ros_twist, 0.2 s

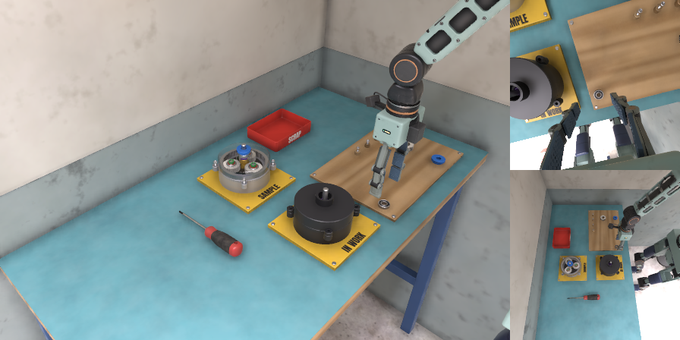R 429 -55 950, 1 0 -100, 0 -100 0, 71. Base. Camera 83 720 1583, 56 -57 -60, -72 -70 -1

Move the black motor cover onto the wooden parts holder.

twist: {linear: {x: 0.072, y: 0.158, z: 0.124}, angular: {x: -0.01, y: -0.02, z: 0.00}}
gripper: {position: 0.111}
cmd_vel: {linear: {x: 0.000, y: 0.000}, angular: {z: 0.00}}
